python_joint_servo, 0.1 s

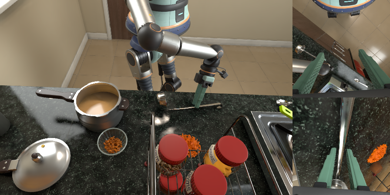R joints 80 35 -103 94 -123 91 18, 485 -257 876, 19 -45 -87, 69 -57 45, 24. L joints 137 5 -88 87 -43 97 -94, 282 -41 1258, 0 0 -100, 0 100 0, 80. Torso joints 391. Camera 660 -771 1480, -44 47 -76, 70 72 4
right.servo_j([1.392, 0.604, -1.804, 1.645, -2.142, 1.589, 0.321])
right.gripper.move(0.024)
left.servo_j([2.394, 0.090, -1.530, 1.523, -0.752, 1.697, -1.634])
left.gripper.move(0.080)
torso.move(0.391)

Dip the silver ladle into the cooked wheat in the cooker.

right.servo_j([1.385, 0.605, -1.808, 1.635, -2.149, 1.578, 0.317])
